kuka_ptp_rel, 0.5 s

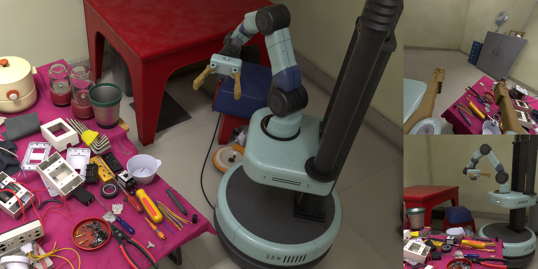R joints 45 24 121 52 109 26, 254 40 636, 6 100 -7, 100 -6 2, 100. Torso joints 253. Camera 163 1020 1391, 9 -72 -69, -98 -19 8

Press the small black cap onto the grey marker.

PTP_REL {A1 0.00, A2 -0.38, A3 -0.17, A4 0.16, A5 0.35, A6 0.47}
SET_torso({t1 -10.5})
